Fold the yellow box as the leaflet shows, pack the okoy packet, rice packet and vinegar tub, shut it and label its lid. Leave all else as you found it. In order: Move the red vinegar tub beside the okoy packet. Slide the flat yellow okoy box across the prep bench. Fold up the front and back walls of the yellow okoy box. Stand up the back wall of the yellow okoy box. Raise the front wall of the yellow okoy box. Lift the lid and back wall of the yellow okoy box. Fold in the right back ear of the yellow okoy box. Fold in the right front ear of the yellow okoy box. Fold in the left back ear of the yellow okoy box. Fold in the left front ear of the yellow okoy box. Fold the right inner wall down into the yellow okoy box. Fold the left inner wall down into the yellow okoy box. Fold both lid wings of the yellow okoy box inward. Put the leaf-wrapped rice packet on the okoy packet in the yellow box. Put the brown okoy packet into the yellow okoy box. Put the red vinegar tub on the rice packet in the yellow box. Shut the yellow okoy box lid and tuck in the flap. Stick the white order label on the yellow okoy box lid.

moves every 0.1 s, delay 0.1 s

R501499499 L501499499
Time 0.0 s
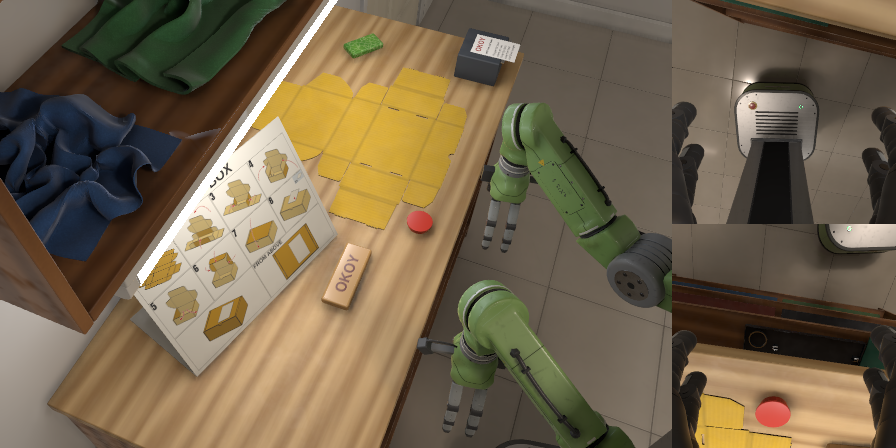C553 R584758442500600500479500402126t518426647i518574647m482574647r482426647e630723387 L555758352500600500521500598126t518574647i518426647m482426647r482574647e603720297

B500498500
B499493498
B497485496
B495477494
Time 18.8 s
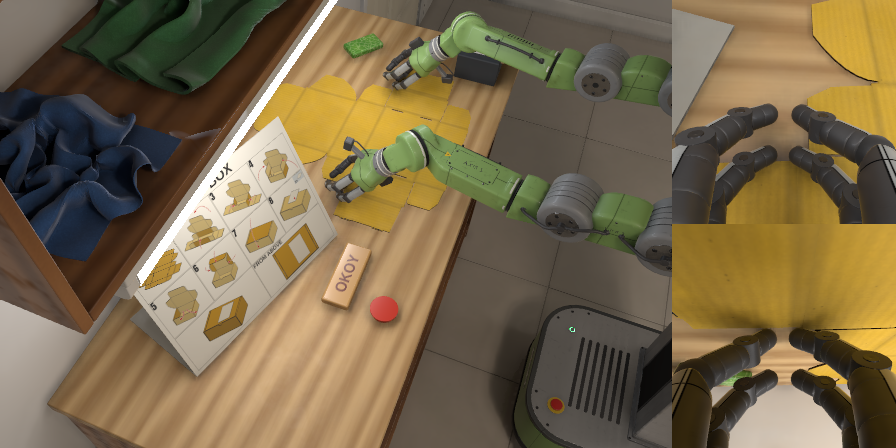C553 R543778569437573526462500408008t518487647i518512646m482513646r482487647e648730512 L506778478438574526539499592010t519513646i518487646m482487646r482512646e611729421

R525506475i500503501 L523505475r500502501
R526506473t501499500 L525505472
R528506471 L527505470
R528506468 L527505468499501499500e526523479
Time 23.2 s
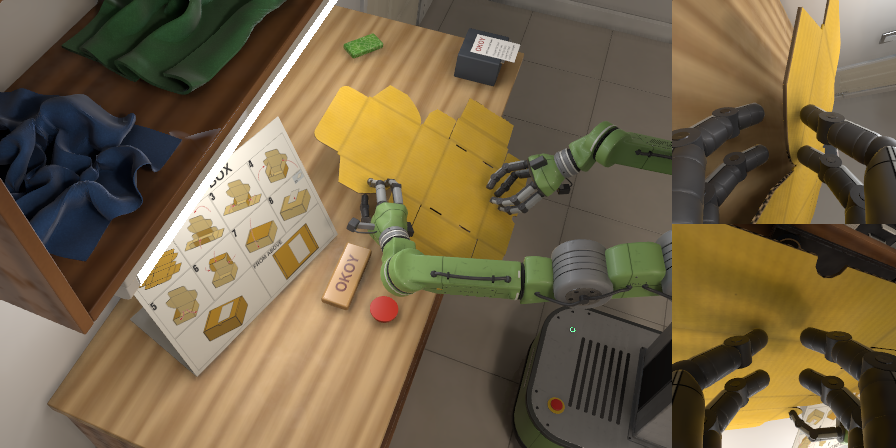C553 R595782474423564498503500400023t518481647i518520647m482520647r482480647e719755478 L525767469490524596529408526020t519518646i518482647m482482647r482517647e606735396

R500496501t500497500i500501500m500502500r500498500 L503495528497513502500t500495500i500505500m500505500
R496479509t500490500i500507500m500508500r500493500 L503497517498508501500t500492497i500512495m500513495r500487495
R490463517500501501500t500494500i500503500m500503500r500497500 L501498506t500499500i500503500m500502500r500499500
R477467520500506503500t500493500i500507500m500507500r500494500 Lt500501501m500499501
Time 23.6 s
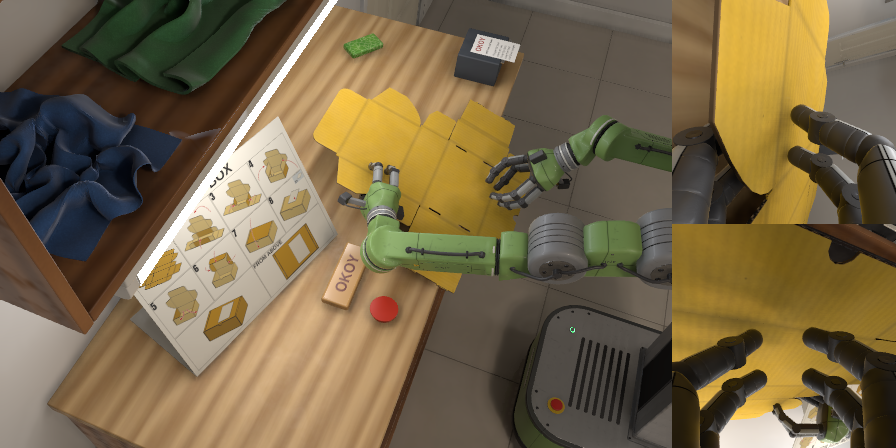C553 R593774477423564498503500400035t518473646i518524647m482524647r482476647e715754477 L526766477502526596533409524005t519511645i518490645m482490645r482509645e597726401

R468484518501513506500i500506500m500506500r500494500 L501498499499500501500m500496502r500505502
R472501515502523510500 Lr500502501
R483510511502528513500 L502499500500501502500r500501500
R493513505502522512500 L506499498500504511500
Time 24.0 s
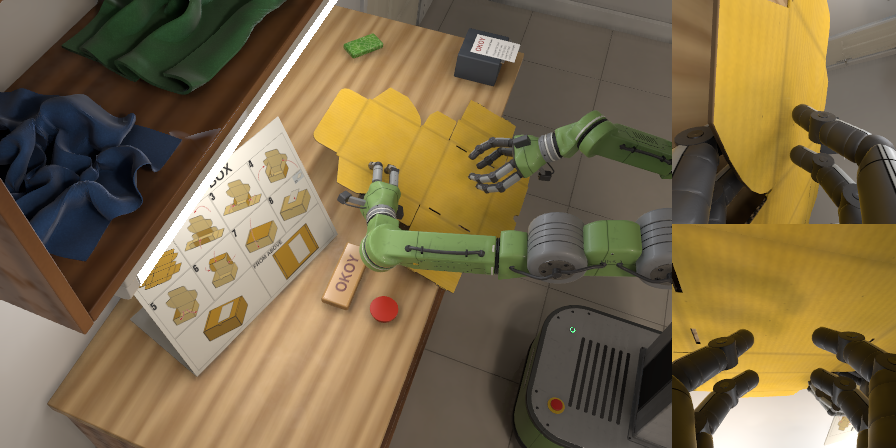C553 R581772485419554521475500403044t518470646i518530647m482530647r482470647e707756478 L526766477502527596535410525011t519513647i518487647m482487647r482513647e597726401

R497514501502512508500 L509498497500507522500
R500518500 L511498496501508527500
R500518501 L512497496501509528500
R501518501 L512493495502510526500
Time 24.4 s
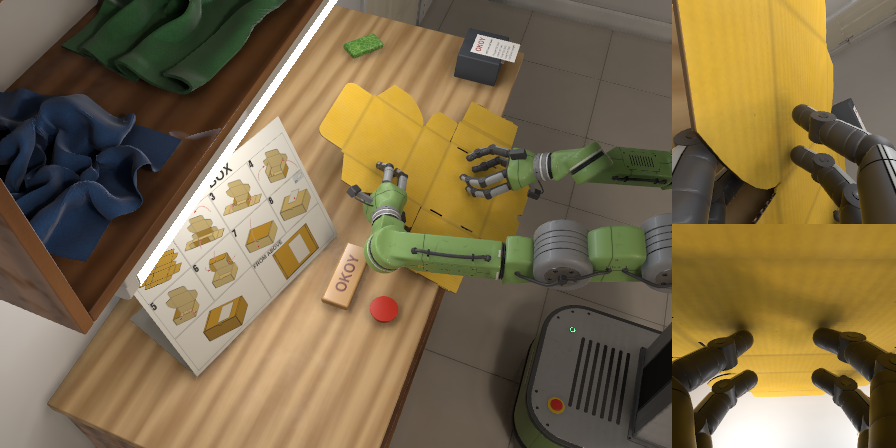C553 R580776486417547531464499407044t518469646i518529646m482530647r482470647e707758478 L530765475502527596566427519013t519513647i518484648m482487647r482513647e602732400

R501517501500500498500 L513489495503511524500t500497500i500503499m500503500r500497500
Rt501501501 L514488494504512522500t500495500m500505500r500495500
L515489494504512522500t500495500m500505500r500495500
Rt502502501 L517490493504512522500t500495500m500501500r500494500
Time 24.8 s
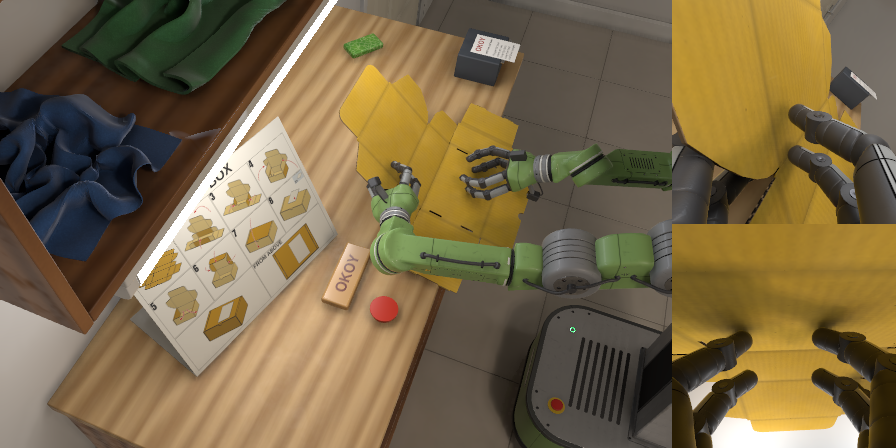C553 R580776485417547532464499407044t517469646i518529646m482530647r482470647e707758478 L536760472509524597588453504010t519509647i518483648m482489647r482510647e605735398

L520490493504512522500m500502499r500497500
L521491492504512523500t500492496i500516494m500515493r500488494
Ri500502502 L522492492503512523500t500482489i500531483m500531482r500474483
L521494492503512522500t500474481i500542471m500543468r500462469
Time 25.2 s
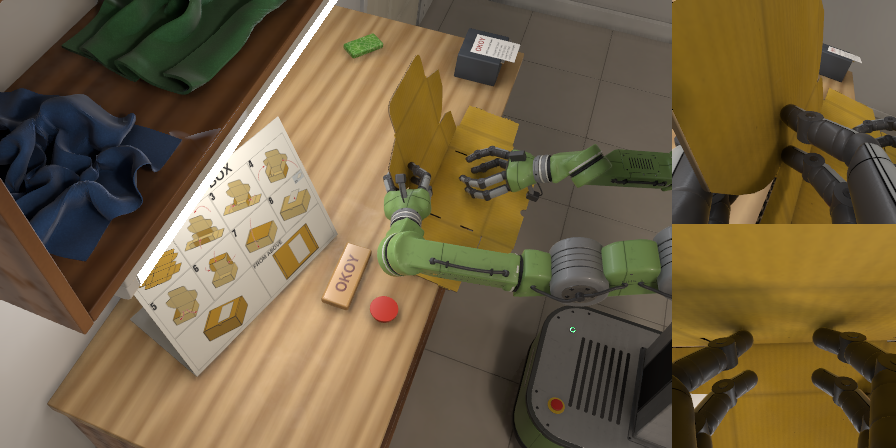C553 R580776486418547532464499407044t518470647i518530646m482530647r482470647e707758478 L545757469517524596598485486000t519503645i518489646m482491647r482504645e610739396

Rt502501501 L521495491503512522500t500473480i500542468m500545464r500460466
Rt503502500 L520499491504511522500t500475481i500542469
L520501491504510521500t500475482
L520504492503509521500
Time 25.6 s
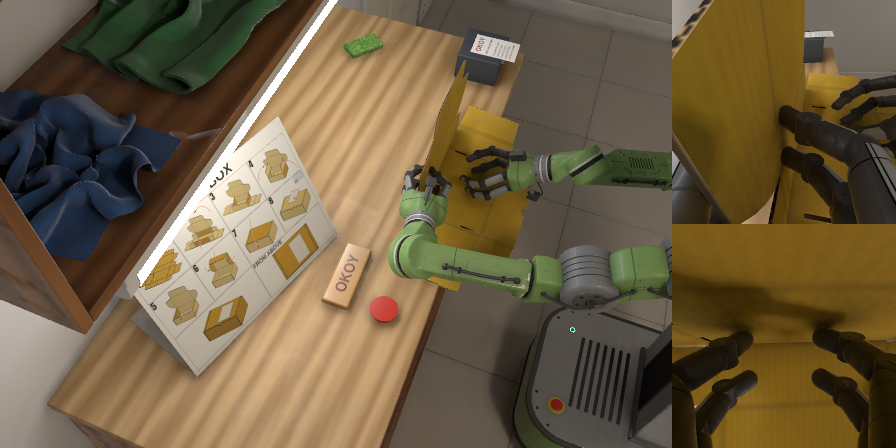C553 R580776486417547531464499407043t518470647i518529647m482530647r482470647e707758478 L553756465523524594594518472000t519502643i518490644m482492646r482504645e615743394

L520505492503509521500i500541471
Ri500503501 L520508492503509521500
L520510493502509521500
L520512494502508521500
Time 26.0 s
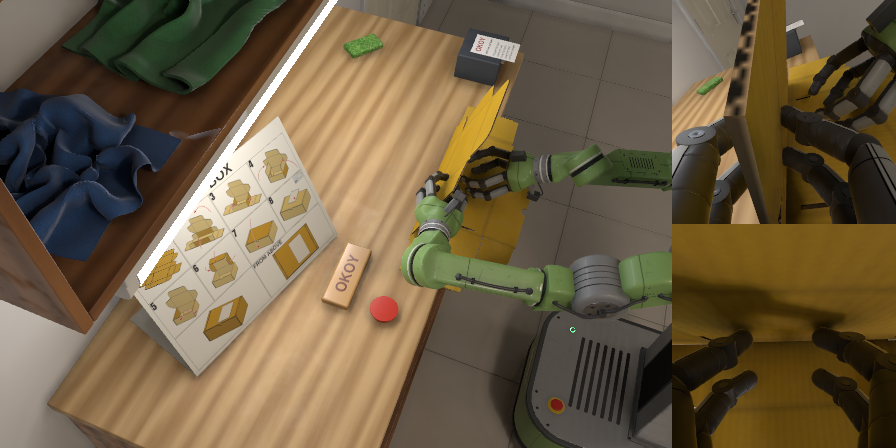C553 R580776485417547531465500406044t518469647i518529646m482530647r482470647e707758478 L562759461527525593581547464000t519502643i518490644m482492646r482504645e621748392

L520514494502508521500i500540473r500460466
L521517494502508521500
Rt502502499i500504501 L519517495502508520500
L512512498500505513500
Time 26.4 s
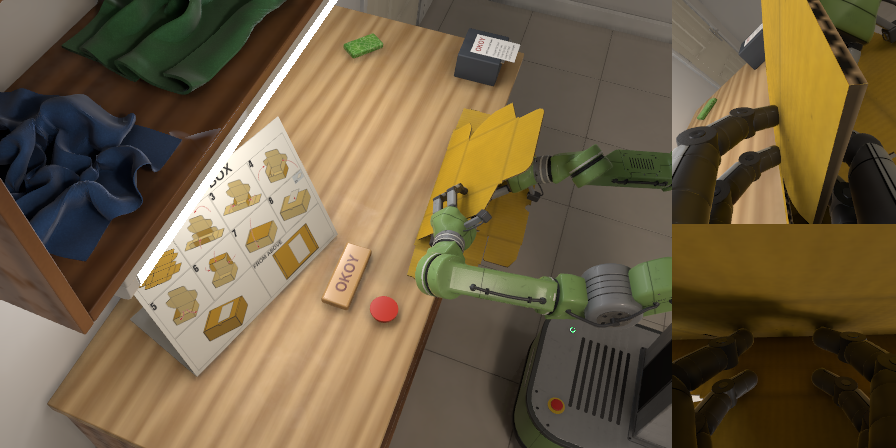C553 R580777485418547531464500407044t519470647i518530646m482530647r482470647e707758478 L570766457529528591558571460000t519503644i518491644m482493645r482505645e628752391

L505505501i500538474m500542466r500459465
Ri500503502
hold
Rt502501501
Ri500503502 L501502502499500499500
hold
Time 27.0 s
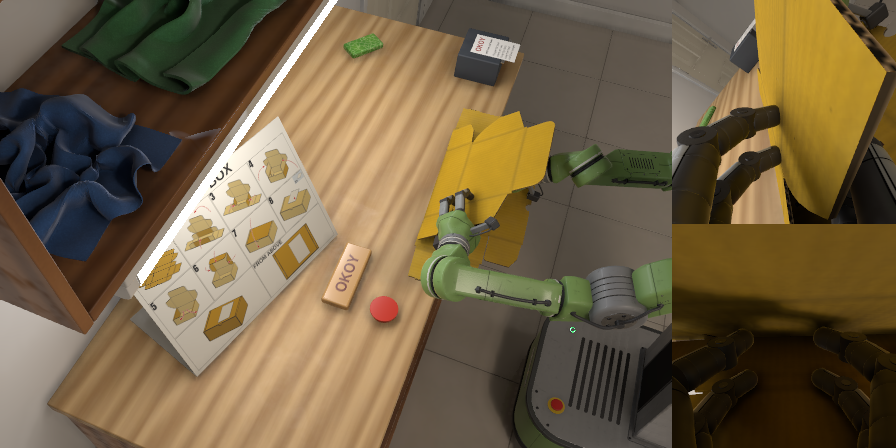C553 R580777485418547531464500407044t519470646i518530647m482530647r482470647e707758478 L571767457530529591554573459000t519503644i518491644m482493645r482505645e628753391

hold
hold
Ri500502501 L499500503498499497500i500537475r500459464
L490492507496496488500
L479483512494492478500
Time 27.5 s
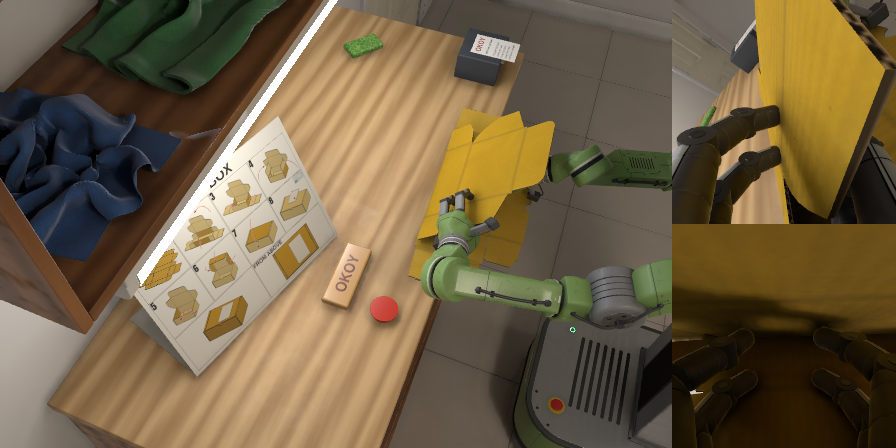C553 R580777485418547531464500407044t519470647i518530647m482530647r482470647e707758478 L570766457529529591557572459000t519503644i518491644m482493645r482505645e627752391

L473480514493489472500
L472482515493488471500
L473484515493487472500
L474487515494487473500t500479487i500530484m500534477r500466475
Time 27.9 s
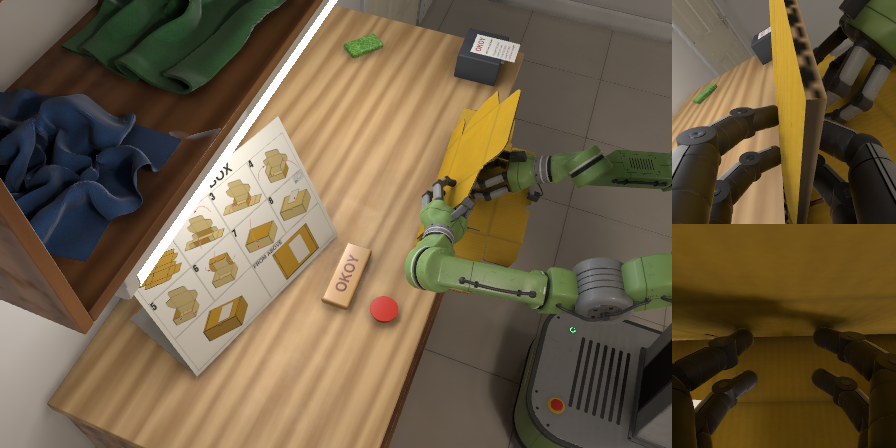C553 R580776485418547532464500407044t519470647i518530647m482530647r482470647e707758478 L560759461528525593584541464000t519503644i518491644m482493645r482505645e618745393

L475491514496487473500t500493497i500511496m500513494r500487494
Rt501501501 L476495513497486472500t500501500i500501500m500500499r500501500
Ri500503500 L477499513500486472500t500502500i500500499m500500499r500501500
L478502513502485473500t500502500i500500499m500499499r500502500
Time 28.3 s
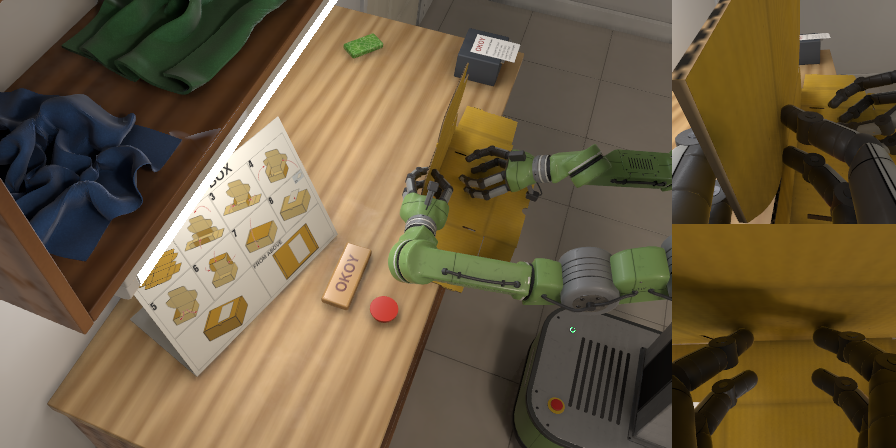C553 R580776486418547532463500407044t519470647i518530647m482530647r482470647e707758478 L550757466521520596598502479000t519504645i518489645m482491646r482506646e612741395

Rt501501500 L478506511503485473500t500502500i500499499m500499500r500501500
Rt501500500 L480509509503486474500t500507500i500495500m500495500r500507500
L487507506502490483500t500514501i500486501m500488500r500515500
Li500485501r500515500
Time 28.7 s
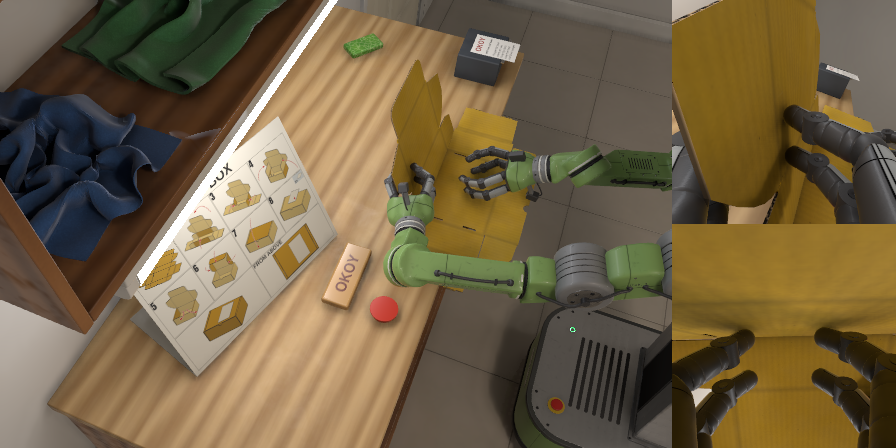C553 R580777486418547532463500407044t518471647i518531647m482530647r482470647e707758478 L541758470508510599595468495009t519510645i518485645m482488646r482512646e611741396

Lt500508502i500491502m500493501r500508501
Rt501499500i500501500 Lt500504501i500499501m500497501
Li500503501
hold
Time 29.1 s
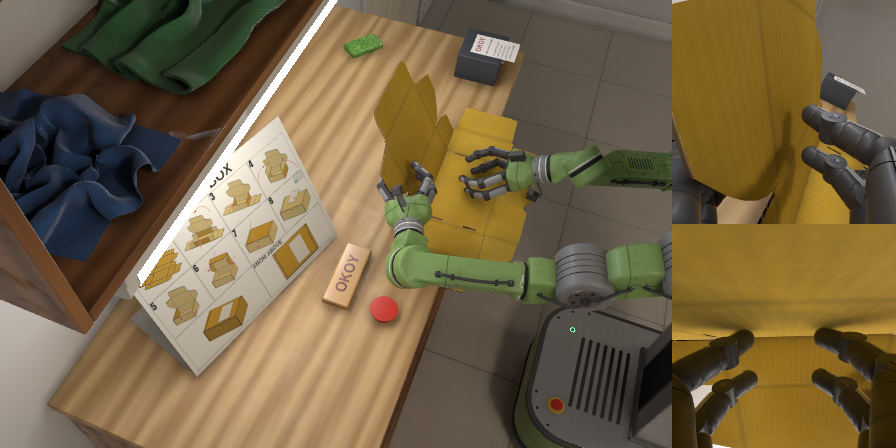C553 R580777486418547532464499407044t518470646i518530646m482530647r482470647e707758478 L541759470506510599594466498030t519522646i518475647m482478647r482522647e612742395

L499501501i500502500
L498501501
Li500501500
Li500502500
hold
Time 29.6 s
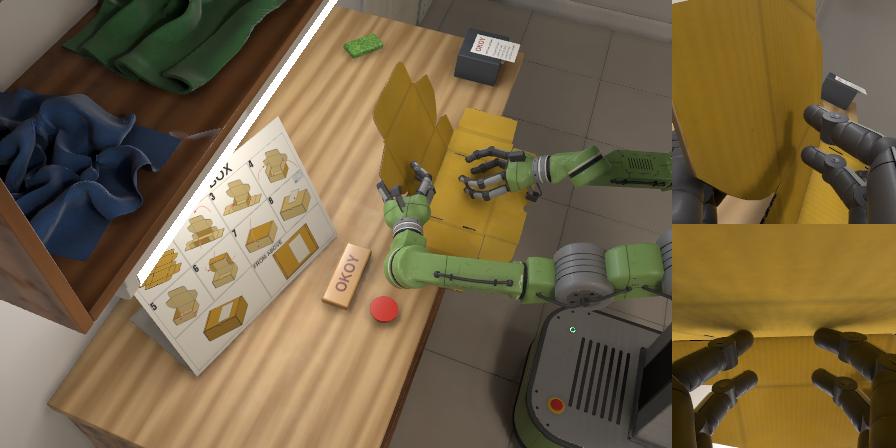C553 R580777486418547532464499407044t518470646i518530646m482530647r482470647e707758478 L540759470506510599594466498028t519522646i518478647m482478647r482522647e611741396

Li500501500
Rt501504501i500496501m500494500r500506500 L497503496500497497500t500506500i500495500m500494500r500505500
Rt500504500i500495500 L490507489500492491500i500494500r500506500
Rt500505500m500494500r500506500 L486509480499488489500
Rt500506500i500494500m500494500r500506500 L485507473497486492500
